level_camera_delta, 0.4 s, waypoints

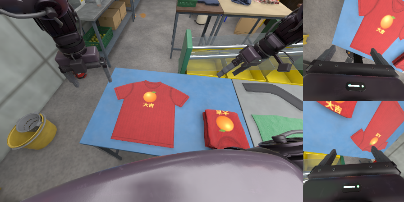R 338 353 382, -36 92 13, -87 -29 -40, 110. L -220 319 305, 0 100 0, 98 0 22, 110. Base. Camera 622, 0 83 56, 100 0 0

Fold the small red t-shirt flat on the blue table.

R489575515514470518500 L500500499500500500500 B500500500
